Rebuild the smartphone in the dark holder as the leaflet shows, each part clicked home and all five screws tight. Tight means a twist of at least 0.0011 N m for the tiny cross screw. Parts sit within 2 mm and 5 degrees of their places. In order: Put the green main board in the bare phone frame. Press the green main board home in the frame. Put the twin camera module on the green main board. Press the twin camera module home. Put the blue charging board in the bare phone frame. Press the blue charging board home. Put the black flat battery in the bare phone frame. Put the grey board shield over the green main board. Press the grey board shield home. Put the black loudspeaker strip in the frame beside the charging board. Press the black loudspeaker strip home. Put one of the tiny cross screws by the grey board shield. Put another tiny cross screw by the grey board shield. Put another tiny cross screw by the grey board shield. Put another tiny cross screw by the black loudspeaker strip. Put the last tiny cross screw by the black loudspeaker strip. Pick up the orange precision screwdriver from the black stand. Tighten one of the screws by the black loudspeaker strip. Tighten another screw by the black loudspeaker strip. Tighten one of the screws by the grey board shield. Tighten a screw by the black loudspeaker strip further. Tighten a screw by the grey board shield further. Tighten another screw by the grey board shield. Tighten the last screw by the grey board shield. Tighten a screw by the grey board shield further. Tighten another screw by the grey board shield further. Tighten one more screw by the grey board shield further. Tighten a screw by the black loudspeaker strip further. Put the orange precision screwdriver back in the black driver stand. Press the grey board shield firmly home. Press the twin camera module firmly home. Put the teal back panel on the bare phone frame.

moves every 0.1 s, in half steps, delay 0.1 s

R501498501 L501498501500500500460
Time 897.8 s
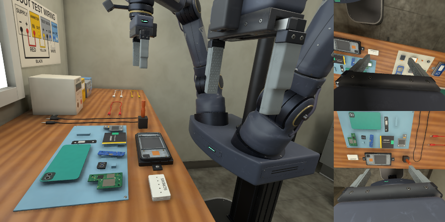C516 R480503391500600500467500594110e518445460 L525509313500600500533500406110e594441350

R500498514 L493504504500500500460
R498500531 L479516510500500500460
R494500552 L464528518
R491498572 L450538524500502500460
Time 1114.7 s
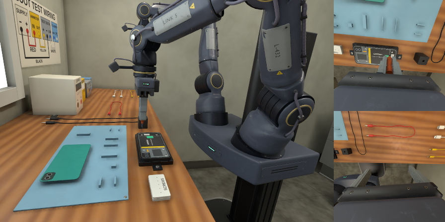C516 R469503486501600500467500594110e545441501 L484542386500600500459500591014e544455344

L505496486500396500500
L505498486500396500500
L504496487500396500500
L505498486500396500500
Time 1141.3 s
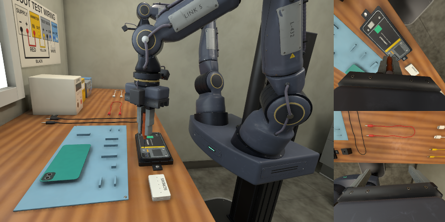C516 R469503486501600500467500594110e545441501 L489546365500600500593500464014e554443364

L503498500499374501500
L503498500499376501500
L500498500501372501500
L501500499501376501500
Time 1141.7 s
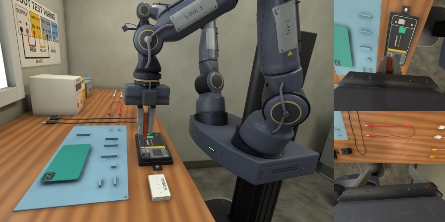C516 R469503486501600500467500594110e545441501 L489546365500600500587500550014e553443371

L501500499500374500500
L503500500500372500500
L501500501500384500500e488506555
L503500500500422500500
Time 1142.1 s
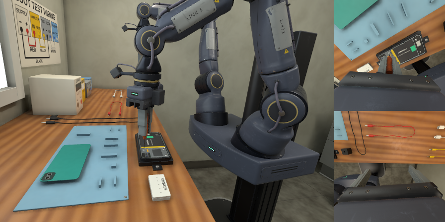C516 R469503486501600500467500594110e545441501 L489546365500600500517500599014e552443381

L501500499500468500500
hold
L501498499
hold
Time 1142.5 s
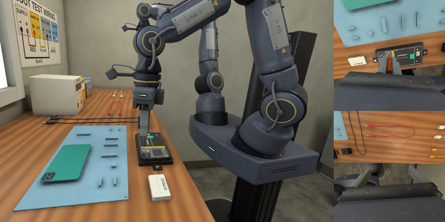C516 R469503486501600500467500594110e545441501 L488546365500600500503500600014e551444383

hold
L503498500
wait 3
L501500499500508500500
L501502499500550500500
L501502499500596500500
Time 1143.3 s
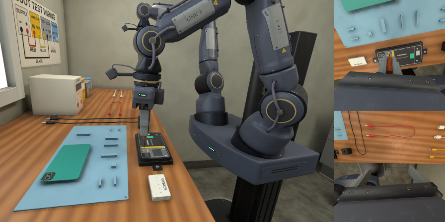C516 R469503486501600500467500594110e545441501 L488546365500600500516500599014e551443382

L503500500500622500500
L504498499500626500500
L503498500500622500500
L503498500501626501500
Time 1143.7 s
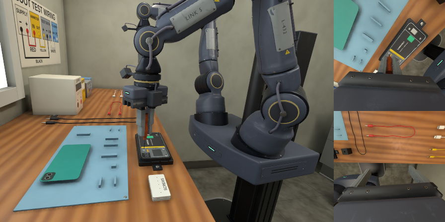C516 R469503486501600500467500594110e545441501 L489546365500600500586500551014e553443372

L503500500500624500500
L501500499500628500500
L501500499500628500500
L501498499500624500500
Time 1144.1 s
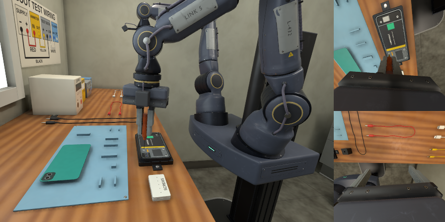C516 R469503486501600500467500594110e545441501 L488546365500600500594500465014e554444364

L503498500500624500500
L503500500500626500500
L503500500500628500500
L501500499500626500500
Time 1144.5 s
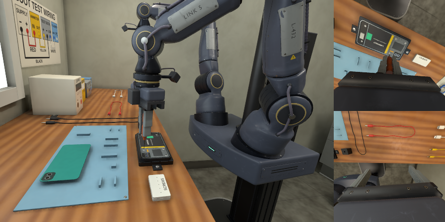C516 R469503486501600500467500594110e545441501 L489546365500600500532500405014e554445358

L501500499500624500500
L501498499500626500500
L501498499500626500500
L501500499500628500500
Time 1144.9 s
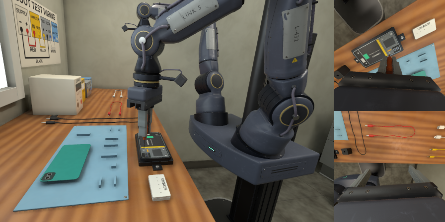C516 R469503486501600500467500594110e545441501 L489546364500600500446500416014e554447352

L501500501500624500500
L501500501500628500500
L501500501500626500500
L501498499500624500500
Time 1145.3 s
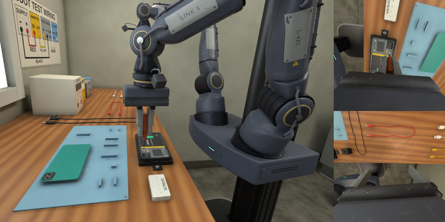C516 R469503486501600500467500594110e545441501 L488546365500600500401500488014e554449347

L503498500501628501500
L503500500501626501500
L503500500500628500500
L501500501499626501500
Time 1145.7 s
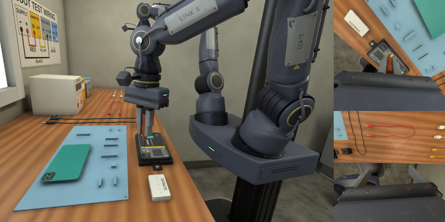C516 R469503486501600500467500594110e545441501 L488546365500600500430500571014e554451341

L501500501500624500500
L503498500500618500500
L501498499500578500500
L503500500500530500500
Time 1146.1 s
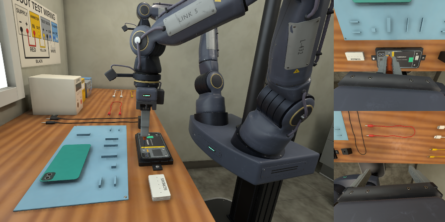C516 R469503486501600500467500594110e545441501 L488546364500600500498500600014e554454337

hold
hold
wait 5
L503496500
L503492500500492500500
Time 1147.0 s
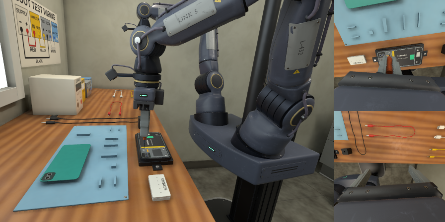C516 R469503486501600500467500594110e545441501 L489546365500600500500500600014e554454337

L501488499501452501500
L500490500501406501500
L500490500500380500500
L501492501499374499500
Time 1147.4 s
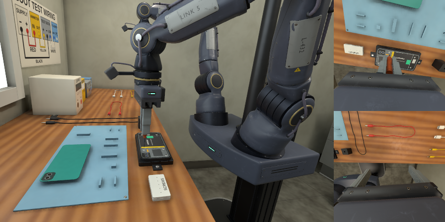C516 R469503486501600500467500594110e545441501 L489544365500600500448500585014e555452340

L503492500500374500500
L503494500500376500500
L501496499500374500500
L500498500500372500500
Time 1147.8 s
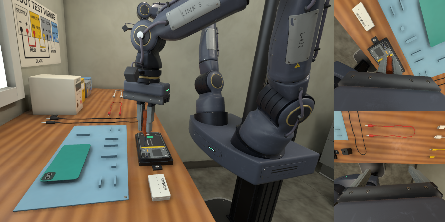C516 R469503486501600500467500594110e545441501 L489543365500600500401500513014e556449345

L501498501500374500500
L503498500500374500500
L503498500500376500500
L501500499500376500500
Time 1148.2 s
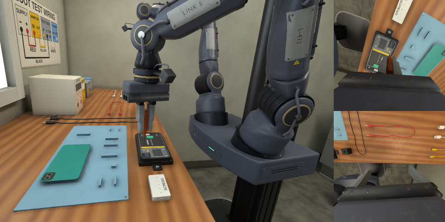C516 R469503486501600500467500594110e545441501 L489543365500600500427500431014e556447350

L501500499500372500500
L501498501500382500500
L501498501500424500500
hold
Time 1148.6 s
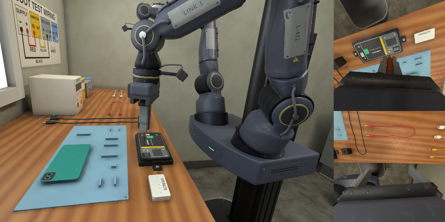C516 R469503486501600500467500594110e545441501 L488543365500600500496500400014e555445354

hold
L503498500500500500500
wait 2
L504508499
L504514499
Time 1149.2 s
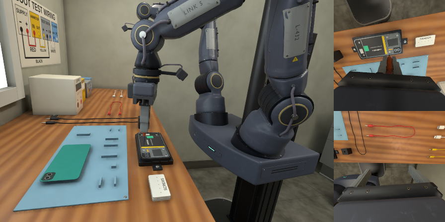C516 R469503486501600500467500594110e545441501 L488543365500600500498500400014e555445354

L504514499
L503506500500508500500
L501502499500548500500
L500502500500594500500
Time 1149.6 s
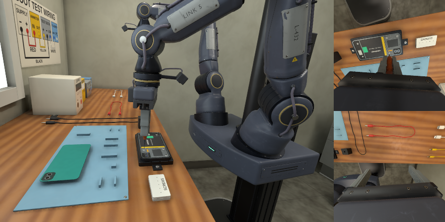C516 R469503486501600500467500594110e545441501 L489546365500600500493500400014e554446354

L501500499500620500500
L501498499500624500500
L501498499501628501500
L501500499500624500500
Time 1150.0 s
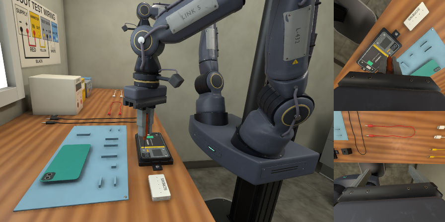C516 R469503486501600500467500594110e545441501 L489546364500600500421500438014e554448348

L503500500500626500500
L501498501500626500500
L501498501501628501500
L500498500501626501500
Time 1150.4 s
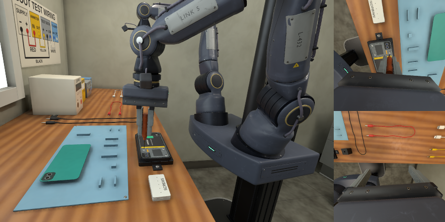C516 R469503486501600500467500594110e545441501 L489546364500600500402500522014e554450343

L500500500500628500500
L501500501499626501500
L501498501499628501500
L501498501500618500500
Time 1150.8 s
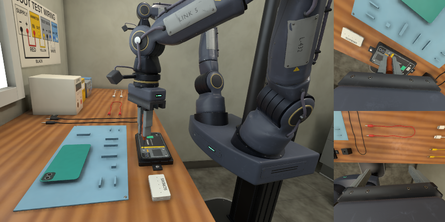C516 R469503486501600500467500594110e545441501 L488546365500600500456500590014e554453338

L500500500500578500500
L503500500
L503498500
L503498500500500500500
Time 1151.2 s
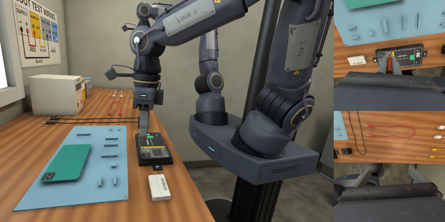C516 R469503486501600500467500594110e545441501 L488546365500600500500500600014e554454336

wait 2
L503496500
L503494500500492500500
L503494500500452500500
L501496499500406500500
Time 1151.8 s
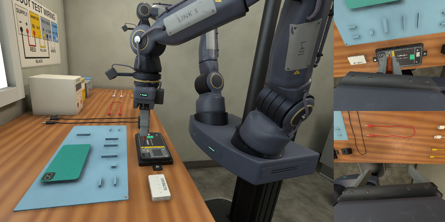C516 R469503486501600500467500594110e545441501 L488545365500600500496500600014e554454337

L501498499500378500500
L501498499500376500500
L503498500500374500500
L503498500500372500500
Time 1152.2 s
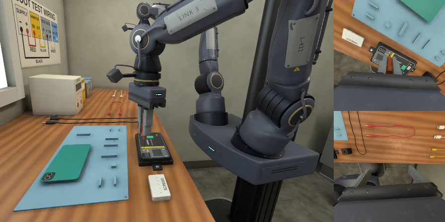C516 R469503486501600500467500594110e545441501 L488545364500600500423500564014e554451342

L503500500500374500500
L501498499499372501500
L503498500499376501500
L503498500500372500500
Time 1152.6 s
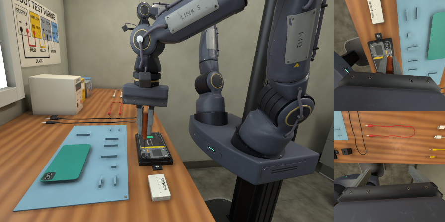C516 R469503486501600500467500594110e545441501 L488545364500600500402500480014e555448347

L503500500500372500500
L501498501500374500500
L503498503500376500500
L503498500501374501500
